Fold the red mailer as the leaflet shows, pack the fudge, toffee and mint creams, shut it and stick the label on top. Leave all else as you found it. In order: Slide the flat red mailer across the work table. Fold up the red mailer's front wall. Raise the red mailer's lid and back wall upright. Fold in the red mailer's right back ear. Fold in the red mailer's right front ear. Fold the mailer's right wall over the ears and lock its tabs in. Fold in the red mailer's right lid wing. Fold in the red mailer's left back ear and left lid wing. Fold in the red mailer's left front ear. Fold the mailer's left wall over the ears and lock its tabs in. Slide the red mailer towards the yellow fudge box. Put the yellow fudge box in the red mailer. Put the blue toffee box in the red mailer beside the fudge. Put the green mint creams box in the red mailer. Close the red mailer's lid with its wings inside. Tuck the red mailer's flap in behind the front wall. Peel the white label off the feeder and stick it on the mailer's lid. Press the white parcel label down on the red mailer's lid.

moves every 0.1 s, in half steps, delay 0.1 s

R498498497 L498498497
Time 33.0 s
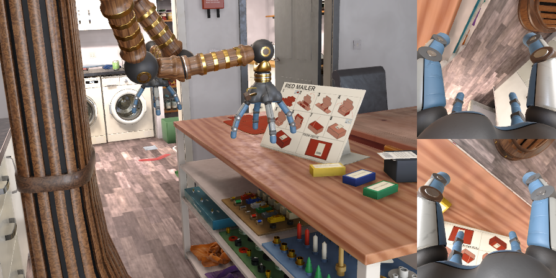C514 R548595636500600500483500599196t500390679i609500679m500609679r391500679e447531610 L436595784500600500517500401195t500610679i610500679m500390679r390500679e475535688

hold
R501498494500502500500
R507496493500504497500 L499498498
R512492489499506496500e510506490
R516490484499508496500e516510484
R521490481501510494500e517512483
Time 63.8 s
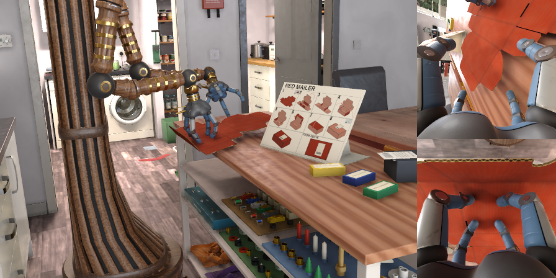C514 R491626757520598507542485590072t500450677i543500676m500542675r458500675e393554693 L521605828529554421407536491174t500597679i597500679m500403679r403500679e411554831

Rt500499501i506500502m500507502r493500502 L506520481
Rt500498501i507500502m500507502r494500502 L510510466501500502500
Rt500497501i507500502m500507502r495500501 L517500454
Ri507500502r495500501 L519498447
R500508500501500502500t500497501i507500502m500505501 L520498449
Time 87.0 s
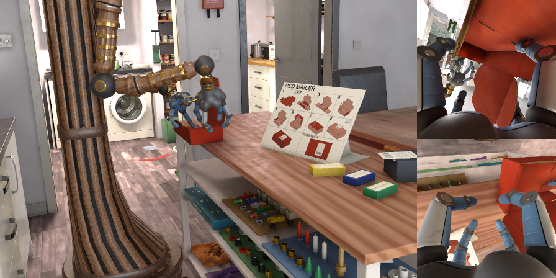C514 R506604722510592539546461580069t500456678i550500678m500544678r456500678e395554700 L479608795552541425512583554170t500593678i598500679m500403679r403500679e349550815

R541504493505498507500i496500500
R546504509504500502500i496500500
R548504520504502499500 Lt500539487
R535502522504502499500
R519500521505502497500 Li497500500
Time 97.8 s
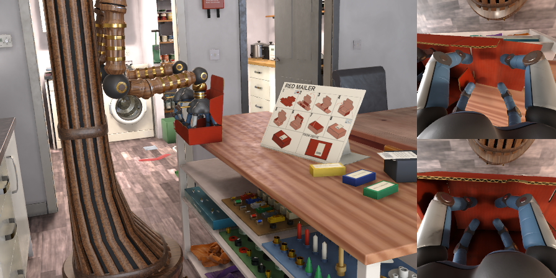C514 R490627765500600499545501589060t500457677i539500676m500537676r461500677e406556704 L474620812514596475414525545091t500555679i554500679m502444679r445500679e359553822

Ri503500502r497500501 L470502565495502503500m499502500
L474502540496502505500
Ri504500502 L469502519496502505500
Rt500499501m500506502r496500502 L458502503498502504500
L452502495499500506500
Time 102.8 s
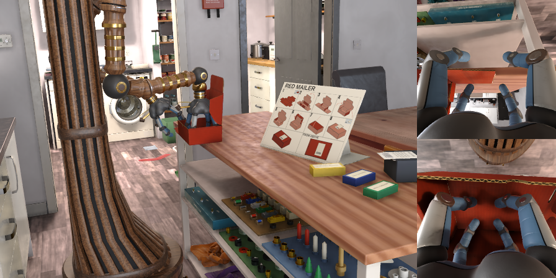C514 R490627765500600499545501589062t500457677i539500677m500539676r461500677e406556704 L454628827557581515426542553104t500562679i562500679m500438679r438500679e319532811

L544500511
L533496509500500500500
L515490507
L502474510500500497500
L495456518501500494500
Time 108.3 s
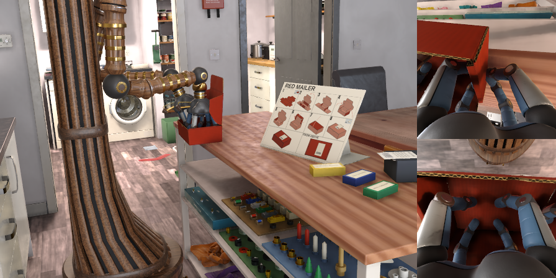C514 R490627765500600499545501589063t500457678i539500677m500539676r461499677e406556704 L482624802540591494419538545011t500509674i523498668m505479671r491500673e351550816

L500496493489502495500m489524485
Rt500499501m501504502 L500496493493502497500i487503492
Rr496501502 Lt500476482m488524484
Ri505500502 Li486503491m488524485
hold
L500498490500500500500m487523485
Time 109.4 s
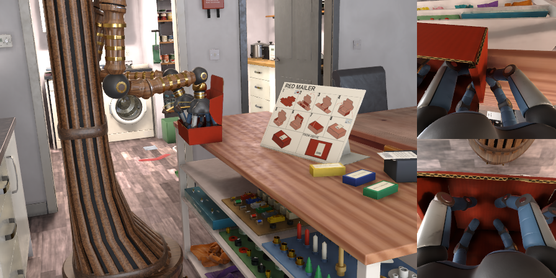C514 R490627765500600499545501589063t500457678i539500677m499539677r461499677e406556704 L482624802540592498419536546010t500508675i522496668m505479672r491499674e352551816

L502522489509502506500
L502524489509500506500m496525483
Rm501504502 L502526489508500504500t500477483m495524484
L502528489508502504500
L502530489506502505500
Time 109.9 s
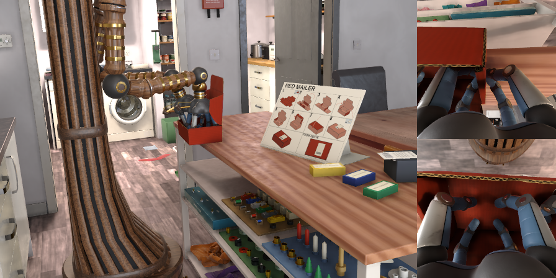C514 R490627765500600499545501589063t500457678i539500677m499539677r460500677e406556704 L482625802537592510418527550007t500508674i521495667m506481670r491498673e355552816

hold
Lm492522486
Lm492521486
hold
L500518490498502501500t500488492i496503498m496511494r519501488
L499506491493502500500t500501500i499500500m500501500r501500500
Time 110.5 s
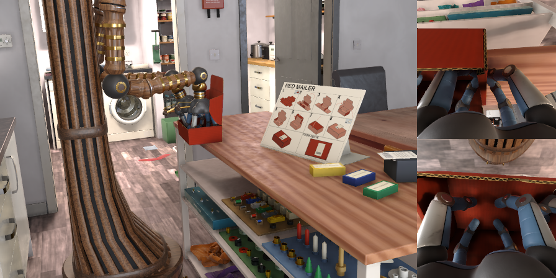C514 R490627765500600499545501589063t500457678i539500677m499539677r460500677e406556704 L482626802536592513418525551005t500507674i520494666m508483669r491498673e357552816

L495490493490500497500i501500500m500499500r499500500
L495476496490496492500t500501499i502500500m500499499
L490462500490492490500t500500499i502500500m500498500r500499499
L483450500496490491500t500500498i503500500m500498500r499499499
L477450502507488493500t500515501i515502506m496485505r485500502
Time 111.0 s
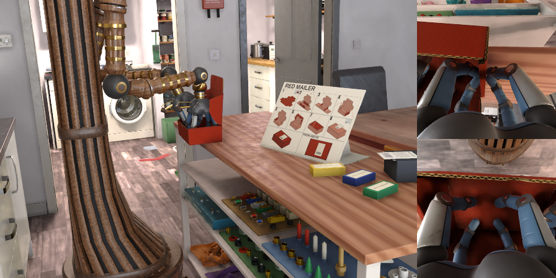C514 R490627765500600499545501589063t500457678i539500677m500539677r461500677e406556704 L481621802541591507418533546012t500512675i522494667m509480670r488498675e351550815

L475456503519486496500t500519502i526504510m495472507r476501504
L479468505523486498500t500514503i517504508m494480506r486502503
L487484509519486499500t500512502i515503505m494485504r488501502
L495496513514488500500t500514502i515502503m496490502r488501502
L497500517511490502500t500517501i519502502m498487501r483500501
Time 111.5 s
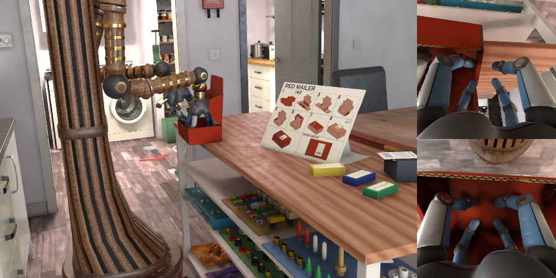C514 R490627765500600499545501589063t500457678i539500677m500539677r461500677e406556704 L475610804542587526413530540061t500534678i548498677m501453678r467499678e345548813

L498506514507492503500t500516501i518501501m500487500r483500501
L499514508i511501500m500492500
L500518503500500500500t500505500i504500500
L500516503i499500500
L499514506500506500500i497500500
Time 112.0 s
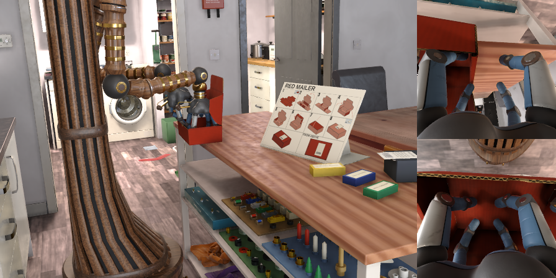C514 R490627765500600499545501589063t500457678i539500677m500539677r461500677e406556704 L475612807541586531412529537094t500552679i567500679m500439679r448500679e347549813

L500512510501514502500
L501512512502520503500
L504512512502524503500i499504500
L504514509502524503500
L502514506502522503500i499506500m501503501
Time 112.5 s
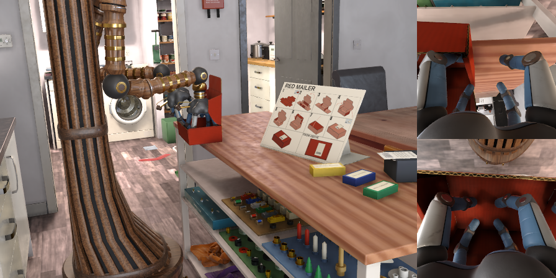C514 R490627765500600499545501589063t500457678i539500677m500539677r461500677e406556704 L476613808545586524418529549095t500553679i564496679m499438679r447500679e344548815

L501514504504520502500i499507500
L501514504506520501500m501503500
L501514502504520499500i498509500
L500516500504520499500
L498516501504516499500i498510500
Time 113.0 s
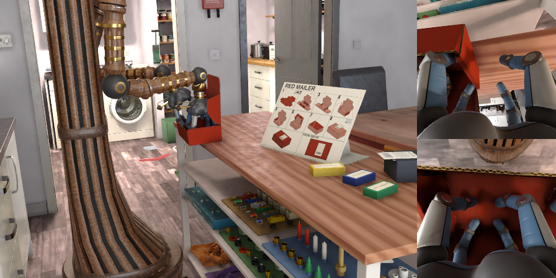C514 R490627765501600500545499589062t500457678i540499677m500539676r461499677e405556704 L478615807547587516426529561093t500553679i564495679m500440679r447500679e344548818

Li499511500m500501500
L496512505508508497500i500512500m500502500
Li500513499m500504500
Li500514499m500504500
L494500502505500497500i501514499m500505500
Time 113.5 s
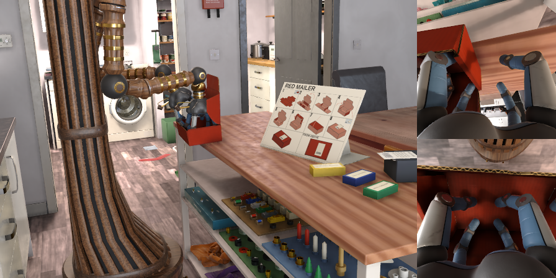C514 R490627765502600500545499589062t500457678i540499677m500539676r461499677e405556704 L479615807547587514428529563090t500553679i563497679m500443679r447500679e345548819

L494480495503488498500
L491466487502482499500t500502500i503513499m500500499r498500500
L487468485497480500500m500499500
L481480484491482501500i501506499
L476488483486486505500
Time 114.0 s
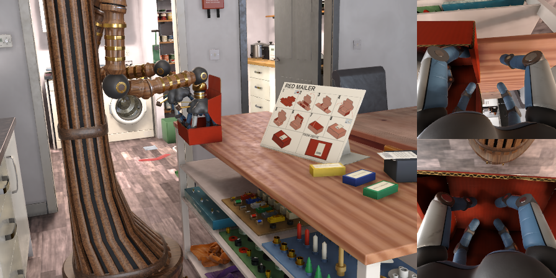C514 R490627765500600499545501590062t500457678i540500677m500539677r461500677e406556704 L476609805544588519419530550089t500554679i565510678m500446679r446500679e345548816

L473486490487492506500i502501500
L470476499491500509500i504500500
R504518502501504502500 L468468510493504507500i505499500
R516514506503510500500 L469464522491508509500i504498501
R535512505502510499500 L470470534488510511500i502493501
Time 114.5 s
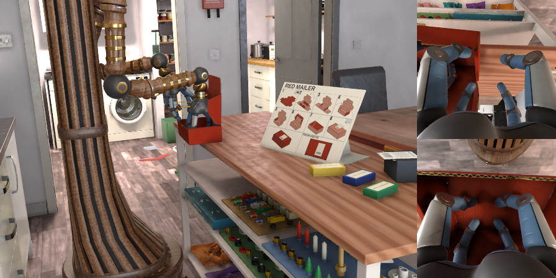C514 R490627765499600499546501589062t500457678i540499677m501539677r461500677e407556705 L469604804538591513415530543090t500554679i566509678m500445679r446500679e341546815

R553510499 L474478540485512510500i497492501
R562510488502498499500 L490486539487512509500t500494500i494494500m500506500r507500499
R565510474502496499500 L516492533493512507500t500489500i489497500m500511500r512500500
R563512461 L535496532498512504500t500488500i488499500m500512500r513500500
R559512451500498500500 L545496537498514504500t500495500i488500500m500505500r505500500
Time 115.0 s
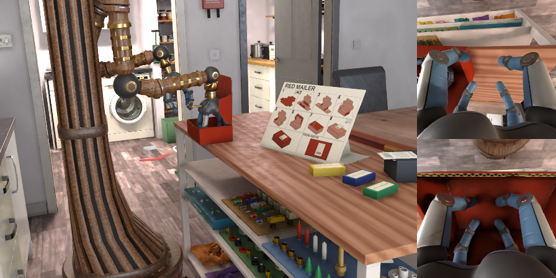C514 R505627763500600500548500588064t500457678i543499678m501541678r460500678e416557707 L466598814531595498418528550074t500546679i560500679m500453679r454500679e340546816

R555512442499496498500 L552494542496516505500t500496500i488500500m500506500r505500500
R550512435 L557492546497518507500i488500500
R546512433500498500500 L558492547499518506500i499500499m500502499r502500499
R540512435 L558494547496516505500t500492497i491500497m500511496r512500496
R534510437497498500500 L554494545496516505500t500499500i497500500m500501500r500501500
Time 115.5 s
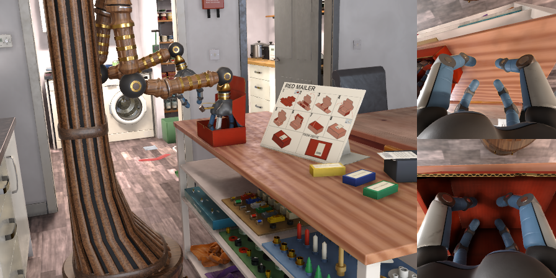C514 R519627748500600501545499589065t500458678i543501678m502542678r460501678e423557707 L481597826526596491426526562060t500540679i546500678m500460678r461500679e360553819

R529510438 L549492541498516504500r498500501
R526510440 L541494534500514503500i498500502
R520510442 L534494527500510503500i497500500
R514510454500498500500 L523496518500506503500t500501500m500499500r499500500
hold
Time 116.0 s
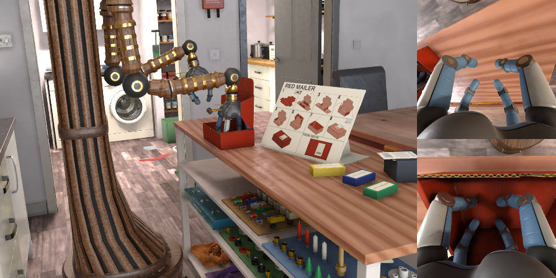C514 R526626733500600500544500590065t500458678i543501678m502543678r459501678e426557706 L492595836520597485434525571058t500539679i540500679m500461679r461500679e380557821

hold
R497510495
L499498498
hold
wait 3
R494480495500500497500 L498498497
